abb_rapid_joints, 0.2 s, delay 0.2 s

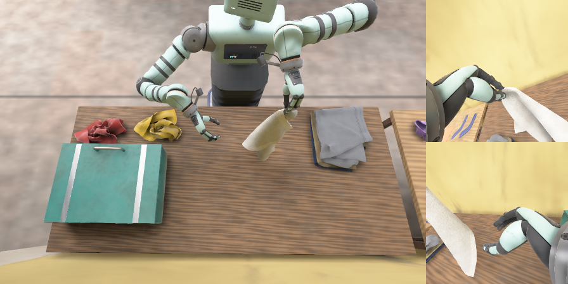R joints 52 57 -11 120 94 -76 99, 524 -126 291, 2 83 -56, 100 -2 0, 43, tips 13 11 104, 18 67 105, 4 68 105. L joints 156 57 -100 97 116 -102 124, 535 93 492, 38 -1 -93, -86 -37 -35, 0, tips 13 -33 105, 18 -45 106, 4 -31 102. Torso joints 181. Base. Camera 872 -132 1135, -33 -1 -94, -1 100 -1
T_ROB_R: MoveAbsJ [52.1,57.3,-10.6,120.4,94.0,-75.6,98.6], vmax, fine, tool0;
T_ROB_R: g_MoveTo 43.4;
T_ROB_R: Set_thumb [12.6,11.5,104.2];
T_ROB_R: Set_index [17.6,67.4,105.1];
T_ROB_R: Set_middle [3.7,67.5,105.2];
T_ROB_L: MoveAbsJ [155.6,56.6,-100.3,96.9,116.5,-101.9,124.0], vmax, fine, tool0;
T_ROB_L: g_MoveTo 0.0;
T_ROB_L: Set_thumb [13.0,-33.2,105.0];
T_ROB_L: Set_index [18.5,-45.4,106.4];
T_ROB_L: Set_middle [4.2,-31.4,101.8];
Set_torso [180.5];
Set_base [0.0,0.0,0.0];

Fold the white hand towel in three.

T_ROB_R: MoveAbsJ [52.8,59.6,-9.8,117.9,101.0,-77.7,87.3], vmax, fine, tool0;
T_ROB_R: g_MoveTo 43.6;
T_ROB_R: Set_thumb [12.7,11.4,104.3];
T_ROB_R: Set_index [17.6,67.6,105.1];
T_ROB_R: Set_middle [3.7,67.7,105.3];
T_ROB_L: MoveAbsJ [153.9,61.9,-94.0,101.3,117.5,-98.1,109.9], vmax, fine, tool0;
T_ROB_L: Set_thumb [17.8,-68.5,84.5];
T_ROB_L: Set_index [15.2,-19.7,92.8];
T_ROB_L: Set_middle [5.0,-26.6,97.8];
Set_base [0.0,0.1,0.0];
